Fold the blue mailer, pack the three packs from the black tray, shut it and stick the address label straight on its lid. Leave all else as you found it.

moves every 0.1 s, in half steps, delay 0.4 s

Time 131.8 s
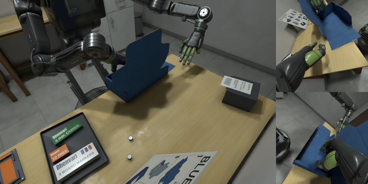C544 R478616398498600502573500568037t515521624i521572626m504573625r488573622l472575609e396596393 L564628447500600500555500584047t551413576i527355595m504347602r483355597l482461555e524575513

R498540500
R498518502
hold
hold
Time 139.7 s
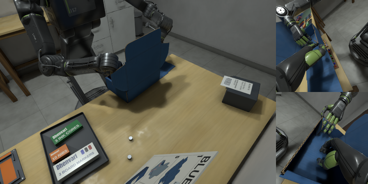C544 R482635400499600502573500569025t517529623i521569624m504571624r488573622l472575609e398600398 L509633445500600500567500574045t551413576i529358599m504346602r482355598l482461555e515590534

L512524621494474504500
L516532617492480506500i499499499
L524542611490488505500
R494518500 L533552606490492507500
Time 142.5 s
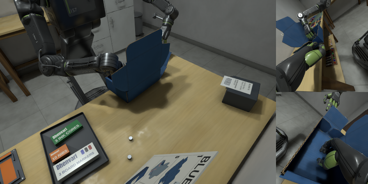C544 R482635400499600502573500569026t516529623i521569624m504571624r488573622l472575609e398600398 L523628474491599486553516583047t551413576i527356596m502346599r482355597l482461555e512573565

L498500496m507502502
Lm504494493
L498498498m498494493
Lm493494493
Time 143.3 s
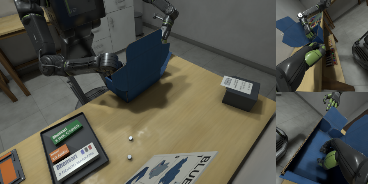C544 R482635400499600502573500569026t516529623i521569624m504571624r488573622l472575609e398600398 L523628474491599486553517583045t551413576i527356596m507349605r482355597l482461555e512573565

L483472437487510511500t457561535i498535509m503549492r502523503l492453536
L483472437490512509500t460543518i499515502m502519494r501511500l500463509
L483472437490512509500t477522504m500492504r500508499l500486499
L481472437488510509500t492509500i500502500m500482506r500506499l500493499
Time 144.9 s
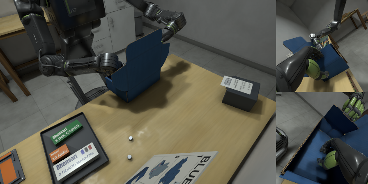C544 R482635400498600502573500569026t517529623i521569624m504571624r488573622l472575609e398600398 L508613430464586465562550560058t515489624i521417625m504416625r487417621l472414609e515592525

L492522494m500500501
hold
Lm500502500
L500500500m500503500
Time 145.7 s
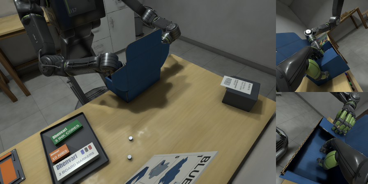C544 R482635400499600502573500569026t517529623i521569624m504571624r488573622l472575609e398600398 L504622425463586465562551560058t515489624i521417625m504415626r487417621l472414609e511596522

R496482500t499487501i500510501m500509501l500505500 L496516500521500477500t500496500l500505500
R496448500498500498500t500491501i500508500m500507501r500503500 L496518502521500479500r500499500l500505500
R496416500t500498500i500502500m500502500 L498520502521500479500t500497500l500505500
R494404502m500499500 L498520502519500479500t499497500l500505500
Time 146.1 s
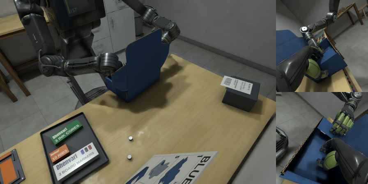C544 R482635400498600502573500569042t515519624i521575625m504576624r487578622l472580609e398600398 L504626426476594477569534564053t515484624i521416625m504415625r487422621l472421609e514593520

R486408497500504500500t500502500i500498500 L498518502517500481500t499497500l500505500
R471416485500510500500 L500514502515500485500t500499500i500502500m500501500l500492500
R451432470500518500500 L502510504511500489500t501495499i500504500m500502500
R428460452500528500500 L502506504506500492500i500505500m500503500
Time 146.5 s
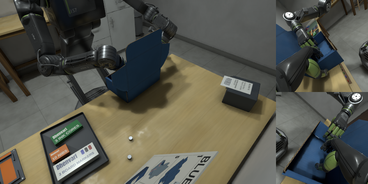C544 R482622400499600501573500569055t515512624i521582625m504582625r487581622l472583609e399597395 L504630426489599490572515567050t516481624i521416625m504415625r487420621l472426609e516590517

R413484442500534500500 L502502504t500495499i500505500l501498500
R409498439498536500500 L500498504m500502500
R409502439498538500500 L502498506t500497500i500504500m500502500
R409504437498538500500e408508503 L504498506t500496500i500504500l500499500
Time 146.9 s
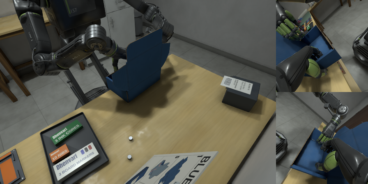C544 R472606393500600501581500558052t515513624i521580625m504580625r487581622l472583609e391594389 L506633427500600500573501568044t516476624i521418625m504416625r487420621l472420609e516589515

R423502448498532500500e424506506 L504498506t501495499i500505500m500502500r500501500
R459500474500516500500e462500504 L504496506498500502500t501493499i500506500m500502500
R488500493500504502500 Lt501492498i499507499m500503500
L504496502t500491498i499507499r500501500l500499500
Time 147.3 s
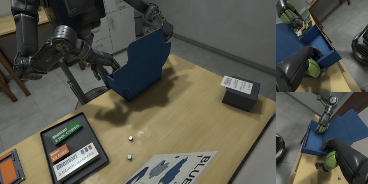C544 R452606379501600500594500533052t515513624i521580625m504580625r487581622l472583609e370597388 L506633428500600500573500568041t515475624i521419625m504419625r487421621l473420610e516589516

L502498502t500491498i500508499m500503500
R500498504500500500500 L500496502498500502500t501491498i500508499m500503499r500502500
Lt501491498i500509499m500503499
L500496502t501490498i500509499m500503500
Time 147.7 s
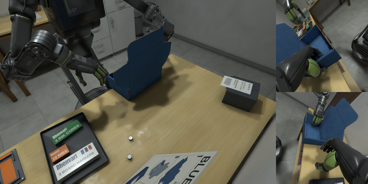C544 R447606376500600500597500526052t515513624i521580625m504580625r487581622l472583609e365597389 L507633429499600499573501568034t516471623i521422625m504421625r487421621l473419610e516589516

Lt501490497i500508499m500503500r500502500
L500498502t501489497i500509499m500503500
Lt501488496i499511498m500504499r500502500
Lt501487496i499512498r500502500
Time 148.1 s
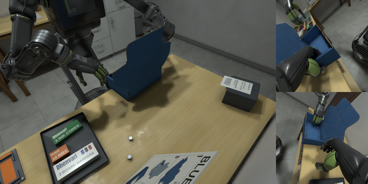C544 R447606376500600500597500526052t515513624i521580625m504580625r487581622l472583609e365597389 L507633429498600498573503568026t516467622i521426625m504424624r488423621l473418610e516589517

Lt501485495i499513497m500505499r500502500
L498498504t501484494i500513497r500502500
Lt501483494i500514497r500502500
L500498504t502482493m501505499r500503500
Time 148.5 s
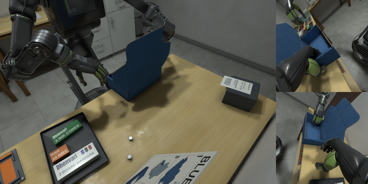C544 R447606376500600500597500526052t515513624i521580625m504580625r487581622l472583609e365597389 L507633429498600498573503568023t516465622i521427625m504427624r488425621l473418610e517589517

Lt502481493i500515497
Lt502480492i499516496r500503500
hold
Lt502478491i499517496m500506499r500503500
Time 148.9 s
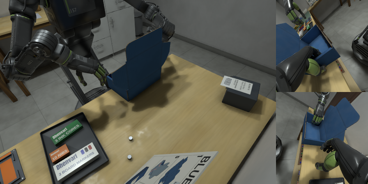C544 R447606376500600500597500526052t515513624i521580625m504580625r487581622l472583609e365597389 L507633429498600498573503568022t516465622i521428625m504427624r488427621l473418610e517589517

hold
L498496500t502476490i500518495m500507498r500504499
L498494500t503474489i500519495m500507498
hold
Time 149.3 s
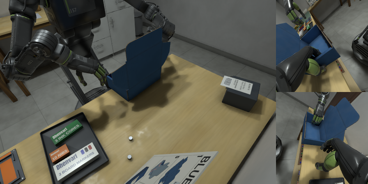C544 R447606376500600500597500526052t515513624i521580625m504580625r487581622l472583609e365597389 L507633429498600498573503568021t516464623i521428625m504428624r488429621l473418610e517589517

L500496502t503474488i499520494m500508498r500504499l500501500
Lt502475488i499520494m500508498
Lt503475488i499520494m500508498r500503500
hold
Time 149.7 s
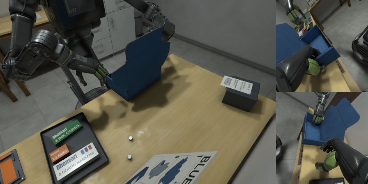C544 R447606376500600500597500526052t515513624i521580625m504580625r487581622l472583609e365597389 L507632429498600498573503568015t516461622i522431625m504430624r487431621l473418610e517589517

Lt503478488i499519493m500506498r500502500l500501500
Lt503477488i499520493m500507498r500503500
Lt503476486i498521492r500504499
L500500502t504475486i498521492m501508498l500501500
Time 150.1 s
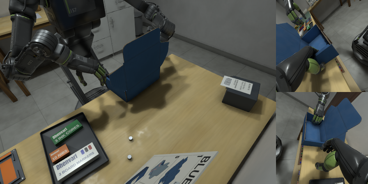C544 R447606376500600500597500526052t515513624i521580625m504580625r487581622l472583609e365597389 L507632429498600498573503568004t516454620i522436624m504435623r487435621l473419610e517589517

L500506502t504474485m501508497
L498514502
L498518502
L498518502
L500524502
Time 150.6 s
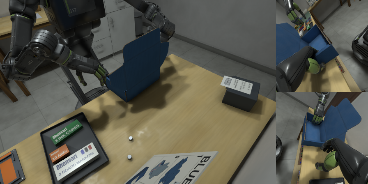C544 R447606376500600500597500526052t515513624i521580625m504580625r487581622l472583609e365597389 L507633429498600498573503568003t515455621i520437624m504436624r487436621l472420609e517589517

L500530502
L500534502t505471483i500520493m500507498l500501500
L500538502
L500538502
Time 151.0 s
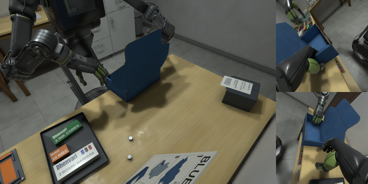C544 R447606376500600500597500526052t515513624i521580625m504580625r487581622l472583609e365597389 L507634429498600497573504568003t515455621i520437624m504436623r487436620l472420609e516590517

L498538504
hold
hold
R501502478500510500500t500493500i500507500m500507500r500507500l500507500 L498522504504500498500
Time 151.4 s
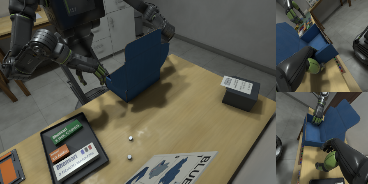C544 R447606376500600500597500526052t515513624i521580625m504580625r487581622l472583609e365597389 L507636429498600496573504568003t516454621i521437624m504436623r487436620l472421609e516590517

R500504458500520500500t500490500i500510500m500510500r500510500l501507500 L498512504502500498500
R499504450500524500500 L498504502
R497504450500524500500l500503499 L500496500500500500500
R495506434500532500500 L506494492
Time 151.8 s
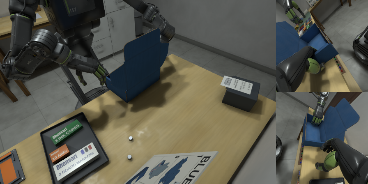C544 R447606375500600500597500523054t515512624i521581625m504581625r487582622l472585609e365597389 L507636429498600496573504568003t516454621i521437625m504436624r487436620l472421609e516590517

R494506420500542500500 L515496483
R490508413500546500500 L519496479500502498500
R490508413500544500500 L519496479
R492508412498544500500 L519496479500502498500
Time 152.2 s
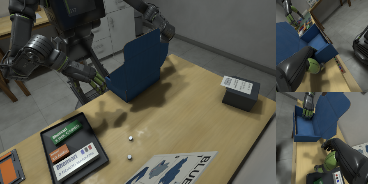C544 R446608362500600500600500503072t515503624i521590625m504590625r487591622l473591609e364596388 L508635428498600496574505568003t516454621i521436625m504436624r487435621l472421609e516590517

R492508414498544500500 L519498479500502500500
R492510414498546500500 L521498479500502500500
R494508414498546500500 L519496479500502498500
R494508412498544500500 L519496479
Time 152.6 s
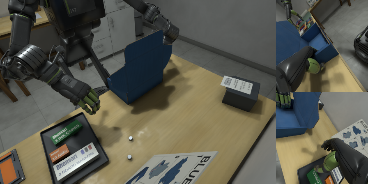C544 R445610340500600501594500465072t515503624i521590625m504590625r487591622l473591609e366594386 L513635423498600496575504566003t516454621i521436625m504436624r487435621l472421609e516589510

R492508412500544500500 L519498479500502500500
R492508416500544500500 L519498479
R496508422498542502500 L517496481498502498500
R498504452498526502500 L511498489
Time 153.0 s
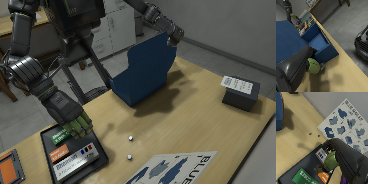C544 R443613320500600501577500436072t515503624i521590625m504590625r487591622l473591609e372590384 L517635418498600496576504565003t516454621i521436625m504436624r487435621l472421609e515587503

L504498498
hold
R498496504498500500500
hold
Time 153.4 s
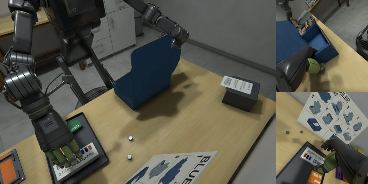C544 R442614306500600501560501420072t515503624i521590625m504590625r487591622l473591609e380585380 L520635414498600496577504564003t516454621i521436625m504436624r487435621l472421609e515585497

R500498502
R500516504
R500546506 L500498502500500500500
R498562506
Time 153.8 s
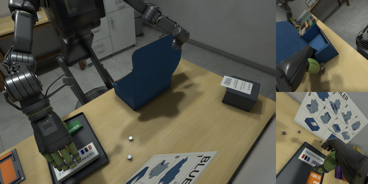C544 R442614306500600500559500419072t515503624i521590625m504590625r487591622l473591609e380585381 L520635414498600496577504564003t516454621i521436625m504436624r487435621l472421609e515585497

R498558504
R500548504
R500544504
R500532502
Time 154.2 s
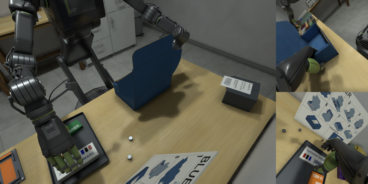C544 R442623306500600500559500420072t515503624i521590625m504590625r487591622l473591609e379588382 L521635414498600496577504564003t516454621i521436625m504436624r487435621l472421609e515585497

R500514502
hold
hold
Lm500509496r501504499l500501500
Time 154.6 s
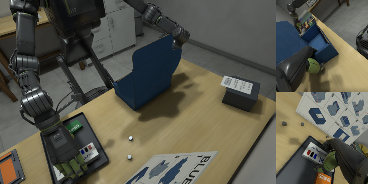C544 R442633306500600500559500420072t515503624i521590625m504590625r487591622l473591609e380591384 L521635414498600496577504564003t516454621i521436625m504436624r487435621l472421609e515585497

R498496502
hold
R498494504
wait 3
R500498502t500506500i500495500m500495500r500495500l500495501
